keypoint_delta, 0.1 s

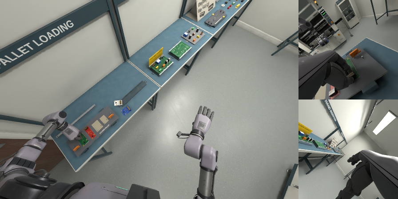R 302 647 140, 43 80 41, 28 -56 78, 96, tips 15 -12 123, 26 105 124, 5 106 125, -16 106 122, -40 102 103. L -542 868 38, 1 100 -3, -72 3 70, 7, tips 16 -35 124, 21 -58 125, 5 -57 125, -12 -43 55, -28 -40 51. Base. Camera 913, 0 93 36, 100 0 0

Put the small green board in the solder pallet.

R500500500 L500497499505500497495500507t504473488i499515494m500512494r500500500l500500500 B500500500
